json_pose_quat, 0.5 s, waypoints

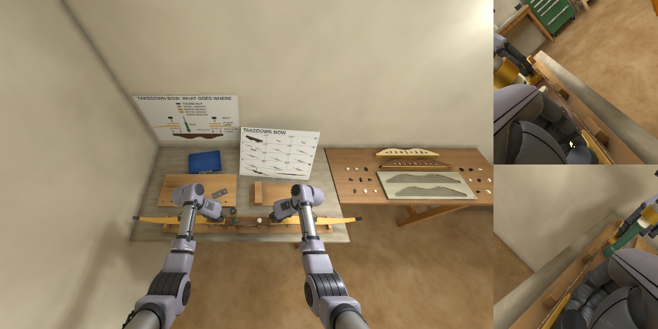R 463 -159 111, -1 -1 -100, -18 98 -1, 23, tips 13 28 124, 22 67 125, 5 65 124, -11 40 60, -27 38 55. L 465 152 111, 1 0 -100, 21 98 1, 23, tips 20 -27 124, 22 -67 125, 5 -63 124, -11 -40 60, -27 -38 54. Base. Head 0 58. Camera 229 0 968, 53 0 -85, 0 -100 0
{"right": {"position": [0.463, -0.159, 0.111], "rotation": [0.003, 0.092, -0.996, 0.004], "gripper": 0.023, "thumb": [0.013, 0.028, 0.124], "index": [0.022, 0.067, 0.125], "middle": [0.005, 0.065, 0.124], "ring": [-0.011, 0.040, 0.060], "little": [-0.027, 0.038, 0.055]}, "left": {"position": [0.465, 0.152, 0.111], "rotation": [0.003, 0.103, 0.995, 0.003], "gripper": 0.023, "thumb": [0.020, -0.027, 0.124], "index": [0.022, -0.067, 0.125], "middle": [0.005, -0.063, 0.124], "ring": [-0.011, -0.040, 0.060], "little": [-0.027, -0.038, 0.054]}, "base": [0.000, 0.000, 0.000], "head": [0.000, 1.011]}

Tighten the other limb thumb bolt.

{"right": {"position": [0.462, -0.157, 0.111], "rotation": [0.002, -0.385, -0.923, 0.000], "gripper": 0.009, "thumb": [0.019, 0.036, 0.122], "index": [0.022, 0.063, 0.124], "middle": [0.005, 0.063, 0.124], "ring": [-0.011, 0.041, 0.057], "little": [-0.027, 0.039, 0.052]}, "left": {"position": [0.464, 0.151, 0.111], "rotation": [0.001, 0.559, 0.829, 0.001], "gripper": 0.010, "thumb": [0.012, -0.038, 0.121], "index": [0.021, -0.058, 0.124], "middle": [0.005, -0.060, 0.124], "ring": [-0.011, -0.041, 0.057], "little": [-0.027, -0.040, 0.051]}}
